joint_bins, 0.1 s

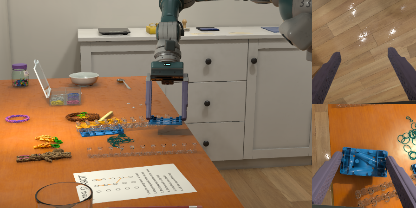R joints 87 61 -113 93 -91 29 -3, 447 -240 48, 48 32 -82, 55 -83 0, 76. L joints 53 49 -51 80 67 -92 134, 392 300 40, 4 -4 -100, -92 -38 -2, 80. Torso joints 478. Camera 1454 477 396, -78 -58 -25, -60 80 0

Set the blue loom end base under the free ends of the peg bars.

124 127 128 125 129 125 126 210 128 128 128 128 128 128 128 255 128
